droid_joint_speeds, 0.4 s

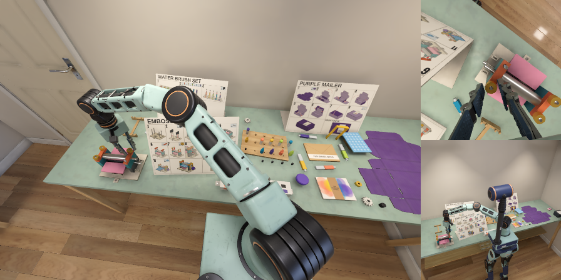R joints -38 74 58 53 -57 75 -148, 365 575 134, 0 0 -100, -76 65 1, 32. Torso joints 428. Base. Head 6 53. Camera -6 143 756, 60 6 -80, 11 -99 0

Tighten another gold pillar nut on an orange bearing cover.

[-0.01, -0.03, -0.08, 0.01, 0.08, -0.03, 0.49, 0.90, 0.000, 0.000, 0.000, 0.000, 0.00, 0.00]
